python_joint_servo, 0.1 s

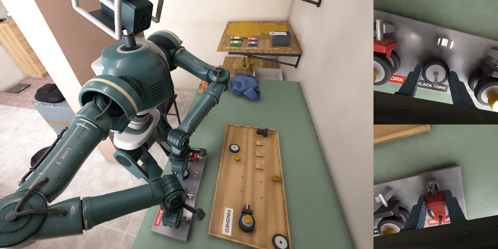R joints 49 89 -78 129 -110 68 -138, 280 -356 48, -1 0 -100, 4 -100 0, 33. L joints 79 -21 -109 87 -100 75 -67, 240 -177 41, 0 0 -100, 3 -100 0, 48. Torso joints 415. Base. Camera 423 -552 703, -27 68 -68, 95 30 -7
right.servo_j([0.849, 1.545, -1.370, 2.259, -1.925, 1.191, -2.400])
right.gripper.move(0.033)
left.servo_j([1.379, -0.368, -1.897, 1.519, -1.739, 1.307, -1.169])
left.gripper.move(0.048)
torso.move(0.415)
base.move(0.000, 0.000, 0.000)

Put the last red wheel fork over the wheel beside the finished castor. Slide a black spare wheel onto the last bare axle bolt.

right.servo_j([0.848, 1.545, -1.371, 2.258, -1.928, 1.188, -2.399])
right.gripper.move(0.020)
left.servo_j([1.366, -0.366, -1.892, 1.517, -1.753, 1.316, -1.171])
left.gripper.move(0.035)
torso.move(0.414)
